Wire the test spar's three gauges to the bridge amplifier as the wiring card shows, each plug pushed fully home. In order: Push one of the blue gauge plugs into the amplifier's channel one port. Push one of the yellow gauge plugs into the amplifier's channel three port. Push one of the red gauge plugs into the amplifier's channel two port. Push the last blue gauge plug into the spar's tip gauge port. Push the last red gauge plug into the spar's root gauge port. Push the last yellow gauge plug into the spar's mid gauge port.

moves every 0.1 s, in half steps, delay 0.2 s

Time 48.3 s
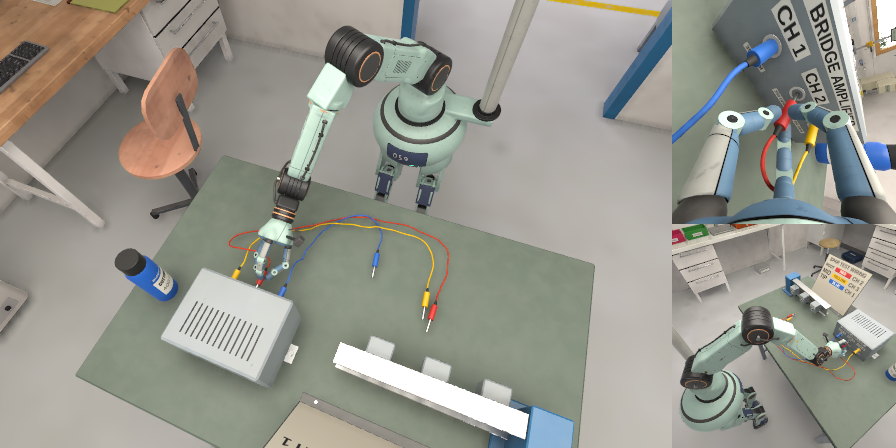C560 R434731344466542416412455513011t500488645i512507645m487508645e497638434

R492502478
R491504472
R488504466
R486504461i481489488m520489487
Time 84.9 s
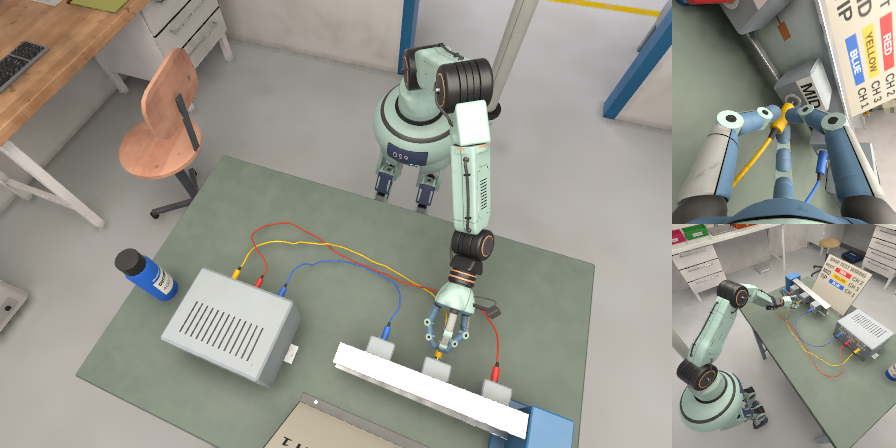C560 R542731297467542416412455512010t500487644i507506643m485507645e554643410

R495510490t500514494i486489491m521490489
R497508497t500512495i488491492m518491491
R497506501t500510496i490492494m516492493
R497506501t500507497i492493495m513493494
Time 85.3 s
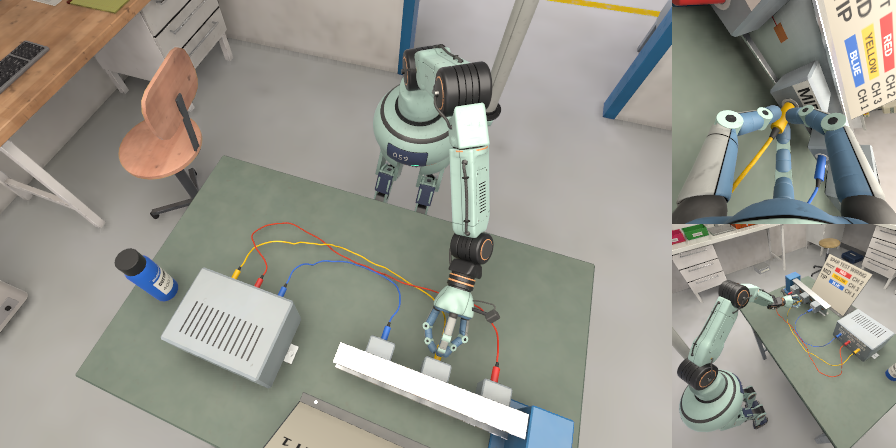C560 R541731295467542416412455512010t500488644i507507644m485508645e553644409

Rt500505498i495495497m510494496
Rt500504499i497496499m507495497
Rt500502499i499497499m505496498
Rt500503499
R499506497t500508496i493494495m511492494
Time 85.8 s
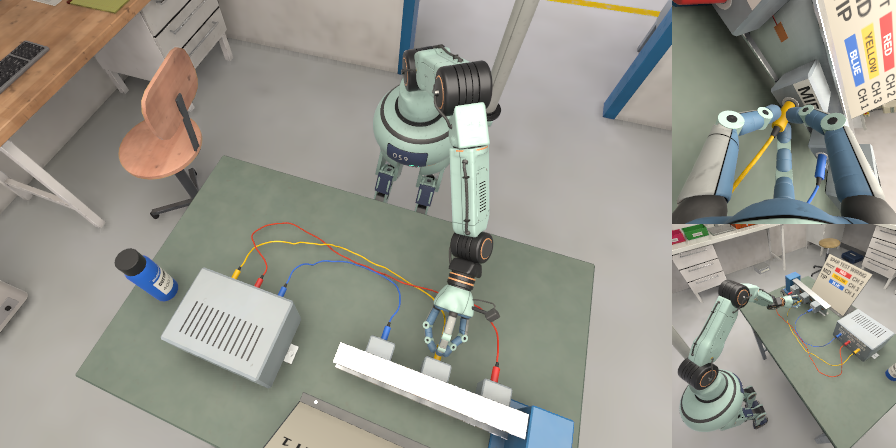C560 R541731295467542415411455512011t500487646i508507645m485509646e553643410

R500504494t500513494i487491491m517489490
R497504489t500513493i486490491m518488489
R495504484
R492504478
R491506476
